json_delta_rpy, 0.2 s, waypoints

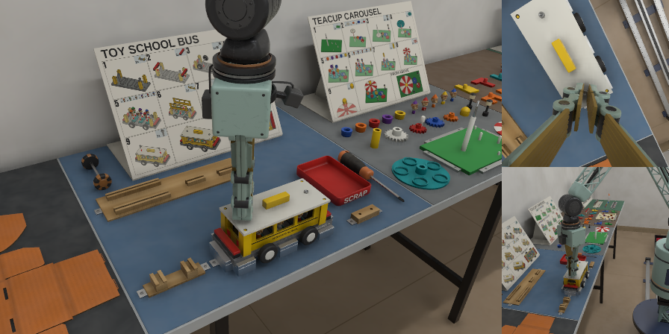R 552 -551 108, 0 0 -100, 57 82 0, 8. Base. Camera 860 -19 579, -44 -72 -54, -86 51 2

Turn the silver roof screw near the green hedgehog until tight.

{"arm": {"position": {"x": 0.0, "y": 0.1, "z": 1.1}, "rotation": {"roll": 0.0, "pitch": 0.1, "yaw": 0.0}, "grip": 0.13}}
